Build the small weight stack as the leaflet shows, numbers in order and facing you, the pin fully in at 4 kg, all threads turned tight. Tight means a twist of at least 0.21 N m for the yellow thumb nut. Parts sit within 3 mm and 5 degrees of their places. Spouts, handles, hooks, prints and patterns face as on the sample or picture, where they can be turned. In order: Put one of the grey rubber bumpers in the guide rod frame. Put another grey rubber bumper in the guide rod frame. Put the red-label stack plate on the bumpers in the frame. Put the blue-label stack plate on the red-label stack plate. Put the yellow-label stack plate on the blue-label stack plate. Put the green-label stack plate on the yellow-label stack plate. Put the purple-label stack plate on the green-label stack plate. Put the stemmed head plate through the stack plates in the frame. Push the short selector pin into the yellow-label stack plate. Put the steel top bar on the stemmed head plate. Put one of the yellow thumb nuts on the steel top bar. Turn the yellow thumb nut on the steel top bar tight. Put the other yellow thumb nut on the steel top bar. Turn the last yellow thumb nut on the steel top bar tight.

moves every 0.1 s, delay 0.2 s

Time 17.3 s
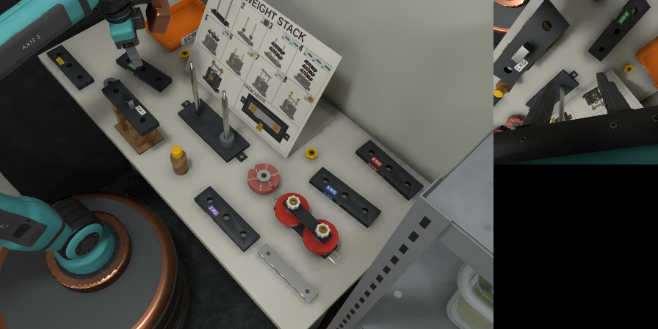C558 R433699451508600505468498595058

R456516526487462500500
R459518524487462502500
R463523521487462503500
R468527519486462504500
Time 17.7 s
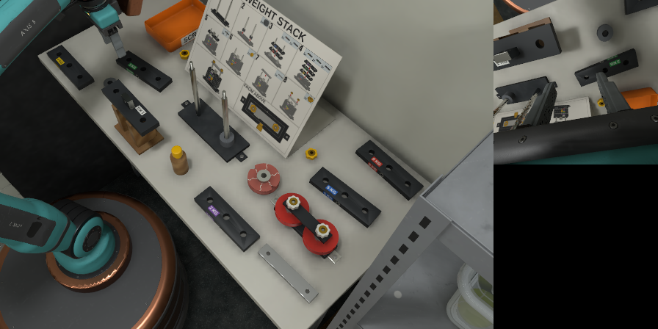C558 R419704460510599493430512570058

R473532515486462505500
R478536512486462506500
R483541508486463508500
R487545505486463509500
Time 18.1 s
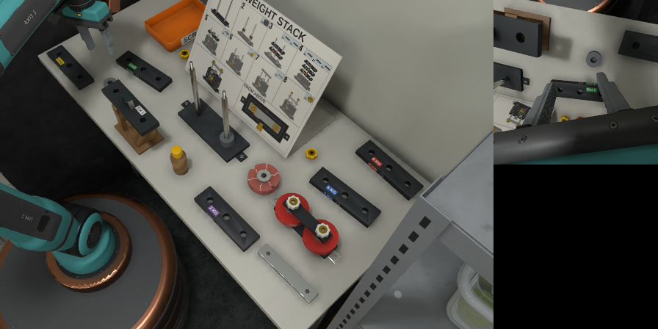C558 R409713466512598482406517530058

R492548502485464510500
R496549500486465510500
R498543498488471509500
R499533498492478507500
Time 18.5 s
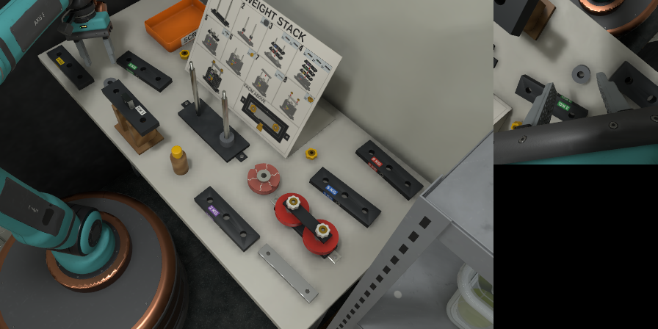C558 R405729467512595470401508486058

R499520498495488504500
R500509499
hold
hold
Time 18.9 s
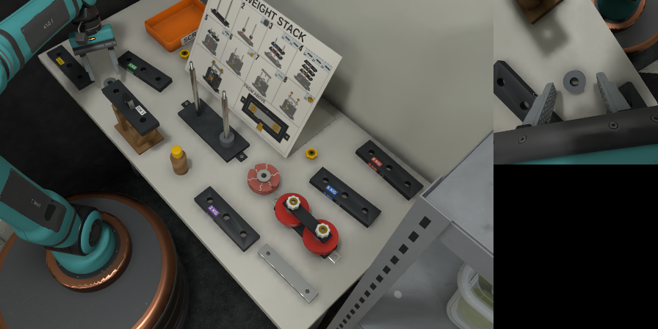C558 R405738467513593464406500466058

hold
hold
R500501499
R501501499
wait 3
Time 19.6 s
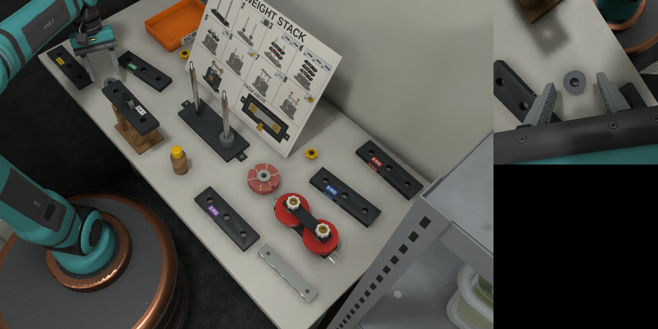C558 R406738467513593464406500466058

R500512499
R501522500
R502530500
R502527501
R501519500
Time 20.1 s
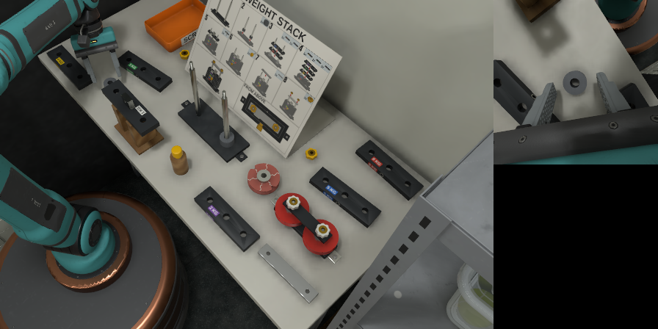C558 R406742467513593464406500466058

hold
hold
R499501499501499500472
hold
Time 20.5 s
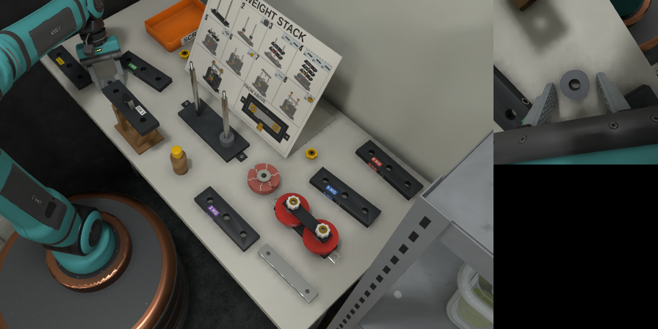C558 R406748467513593464406500466058

hold
R500500499500500500492
hold
hold
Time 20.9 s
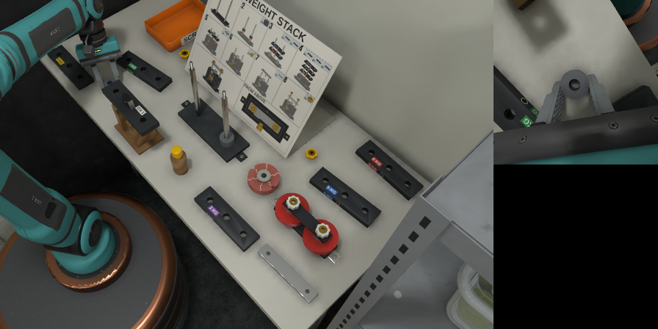C558 R406748467513593465406500466034

R500501499
hold
R500501499500500500506
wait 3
R500489499
R502476498
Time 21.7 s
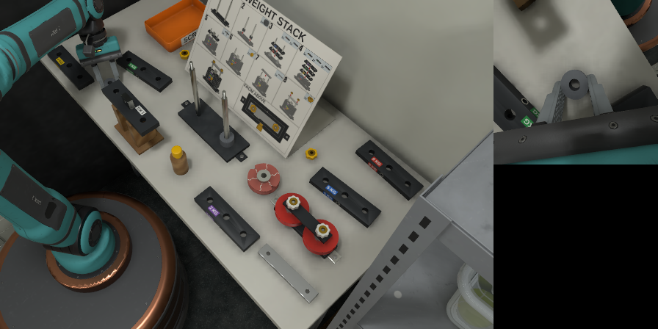C558 R406748467513593465406500466033

R512462494500499500500
R525456488
R537454483500498500500
R545454480
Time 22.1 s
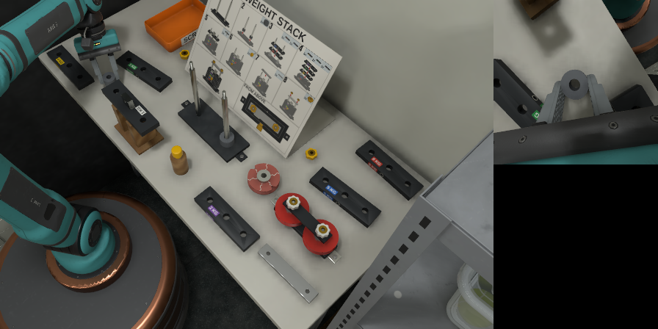C558 R410738466513593465406500465033

R548455479500497499500
R549456478
R549456478499497499500
R549456478
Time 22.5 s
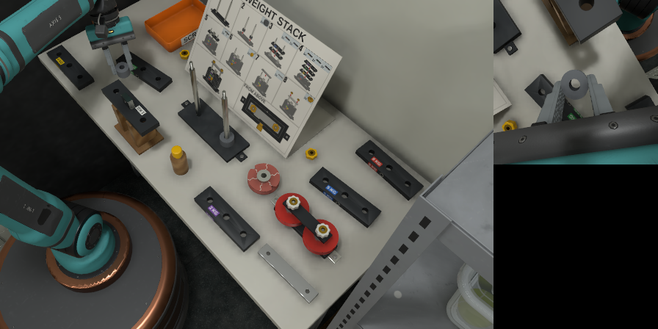C558 R425722460513593466407500463033

R550457478499497499500
R550457478
R550456477500497499500
R549456477
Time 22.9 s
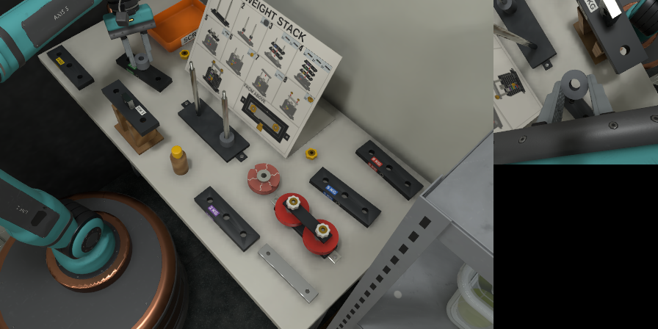C558 R442707453514593466408500460033

R549456478500497499500
R549459478499497499500
R548472479499497499500
R544487481499497499500
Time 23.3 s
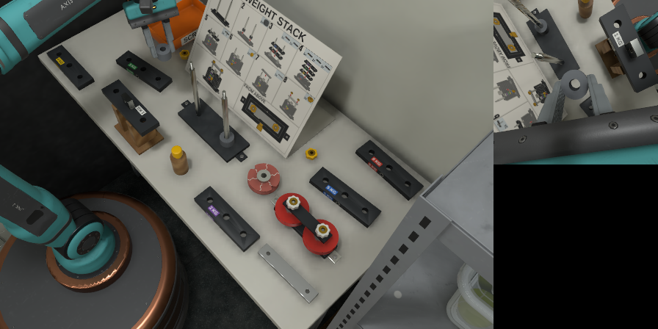C558 R458692445515593467409500458033

R531505486
R517515492499498500500
R505515497
R500509499
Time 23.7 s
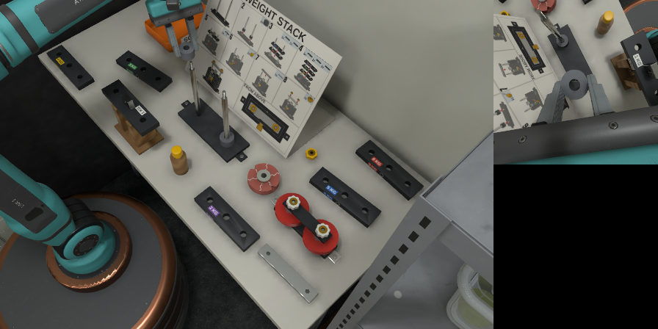C558 R470690440516593467410500455033

hold
hold
hold
R500510500
R500518500
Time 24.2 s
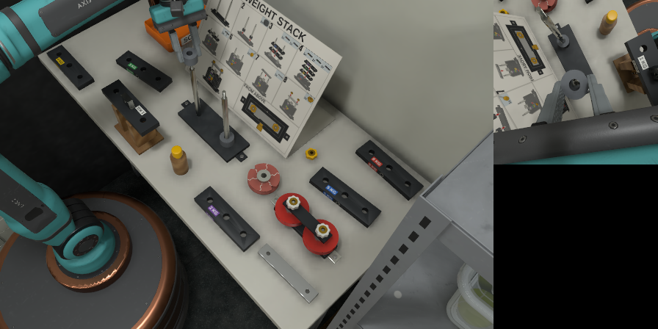C558 R470693440517593466411500455033

R500524500500500499500
R499523500
R499522500
R499523500
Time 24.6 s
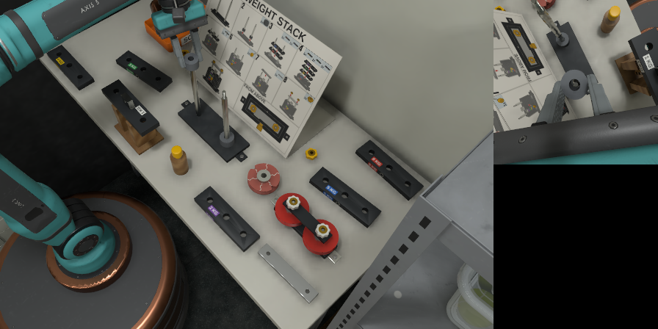C558 R471699441517593466411500455033

R499532499
R499543499
R499556499501500499500
R500564500502500498500
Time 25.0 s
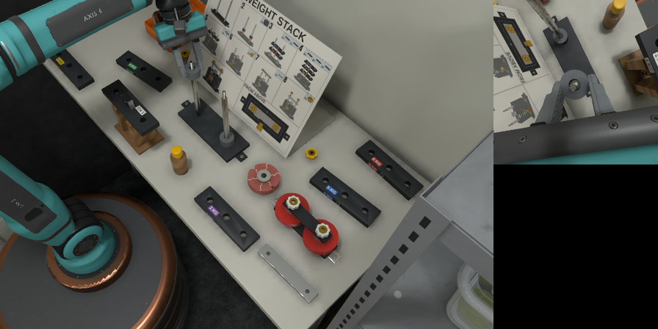C558 R471709441517593466411500455035

R500568500502500497500
R499566500
R499557500
R499546499
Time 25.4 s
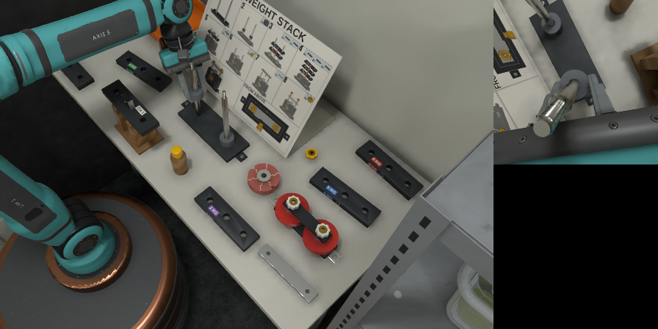C558 R471731441519592467411503455035

R500532499
R500521499
R499511500
R499505500
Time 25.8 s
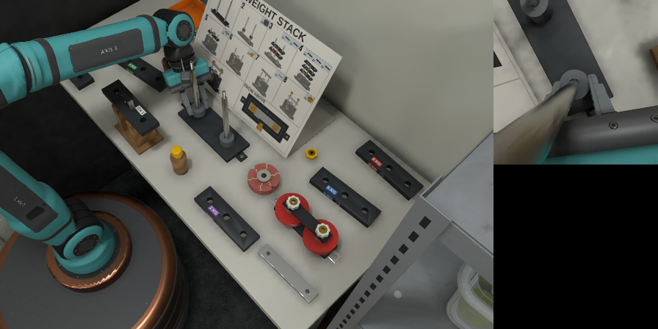C558 R471744441520593468411503455035

hold
hold
R500501499501500500523
hold
hold
